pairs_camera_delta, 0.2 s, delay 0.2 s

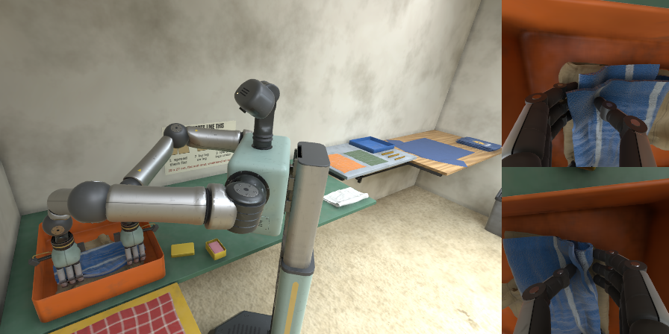R -451 345 1042, -11 88 46, 53 44 -72, 24, tips 0 -24 146, 23 19 147, 0 18 146, -23 19 147. L -619 380 937, -10 88 46, -53 -44 73, 22, tips 0 22 146, 23 -18 147, 0 -17 146, -23 -18 146. Base. Camera 830, 7 -91 -42

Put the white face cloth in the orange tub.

R: position x=+12 y=+4 z=-17 rotation rx=-4.9 ry=+0.9 rz=-2.9 grip=+12 thumb thumb_x=+0 thumb_y=-6 thumb_z=-1 index index_x=+0 index_y=+8 index_z=+0 middle middle_x=+0 middle_y=+9 middle_z=+0 ring ring_x=+0 ring_y=+9 ring_z=+0 | L: position x=+11 y=+3 z=-17 rotation rx=-4.9 ry=+1.0 rz=-2.9 grip=+13 thumb thumb_x=+0 thumb_y=+6 thumb_z=-1 index index_x=+0 index_y=-8 index_z=+0 middle middle_x=+0 middle_y=-9 middle_z=+0 ring ring_x=+0 ring_y=-9 ring_z=+0 | base forward=+0 left=+0 turn_left=+0.0
